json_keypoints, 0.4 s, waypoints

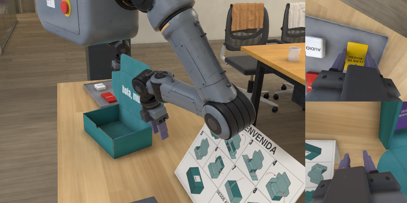R 198 -105 124, 29 -4 -95, 14 99 0, 40. L 512 599 35, 5 24 -97, 98 -18 0, 54. Base. Camera -477 -855 706, 59 69 -42, 77 -64 2
{"right": {"points": [163.0, -100.2, 238.9, 194.3, -134.6, 124.4, 202.4, -75.5, 124.4]}, "left": {"points": [506.7, 570.9, 151.8, 548.5, 592.7, 35.4, 475.8, 606.1, 35.3]}, "base": [0.0, 0.0, 0.000]}

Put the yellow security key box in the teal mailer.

{"right": {"points": [162.9, -99.7, 238.9, 194.2, -134.2, 124.4, 202.3, -75.1, 124.4]}, "left": {"points": [401.5, 571.7, 276.2, 445.2, 583.9, 159.7, 381.1, 612.1, 159.6]}, "base": [-0.1, 0.0, 0.000]}
